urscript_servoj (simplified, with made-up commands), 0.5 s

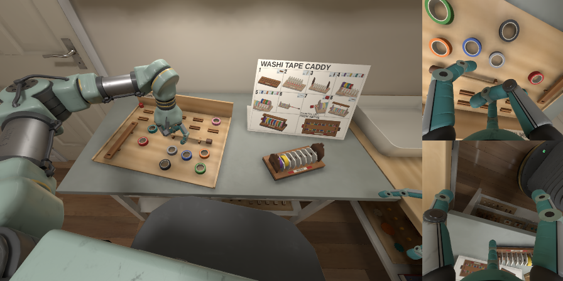R joints 84 94 -85 124 -125 108 86, 304 -469 102, 0 0 -100, 0 100 0, 142, tips 0 -82 147, 71 41 147, -71 41 147. L joints 86 46 -87 107 -130 115 162, 469 241 86, -4 4 -100, -75 66 6, 58, tips 0 -28 102, 36 -20 147, -36 -21 146. Torso joints 317. Base. Head 12 50. Camera 101 15 548, 63 13 -76, 20 -98 0
right: servoj([1.4741, 1.6394, -1.4865, 2.1676, -2.1769, 1.8887, 1.4942])
right: rq_move(0)
right: set_thumb([0.000, -0.082, 0.147])
right: set_index([0.071, 0.041, 0.147])
right: set_middle([-0.071, 0.041, 0.147])
left: servoj([1.4978, 0.8073, -1.5252, 1.8709, -2.2692, 2.0011, 2.8194])
left: rq_move(152)
left: set_thumb([0.000, -0.028, 0.102])
left: set_index([0.036, -0.020, 0.147])
left: set_middle([-0.036, -0.021, 0.146])
set_torso([0.317])
set_base([0.000, 0.000, 0.0000])
set_head([0.2033, 0.8644])

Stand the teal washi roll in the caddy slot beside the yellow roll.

right: servoj([1.4733, 1.6376, -1.4871, 2.1648, -2.1776, 1.8887, 1.4933])
left: servoj([1.1071, 1.2115, -1.1946, 1.7934, -2.0037, 1.2442, 2.6229])
left: set_middle([-0.036, -0.021, 0.147])
set_base([0.000, 0.000, 0.0002])
